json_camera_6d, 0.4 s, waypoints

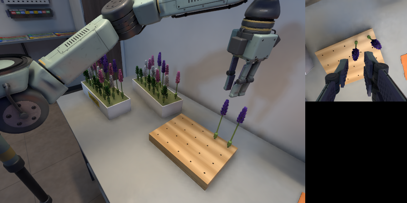R 232 -41 440, -3 82 57, 32 54 -78, 26. Base. Camera 461, 2 -82 -56
{"arm": {"position": [0.232, -0.041, 0.440], "rotation": [0.948, -0.159, 0.277, 0.318, 0.545, -0.776], "gripper": 0.026}, "base": [0.000, 0.000, 0.000]}

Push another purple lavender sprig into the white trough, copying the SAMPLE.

{"arm": {"position": [0.231, 0.000, 0.469], "rotation": [0.948, -0.159, 0.276, 0.317, 0.544, -0.777], "gripper": 0.026}, "base": [0.000, 0.000, 0.000]}
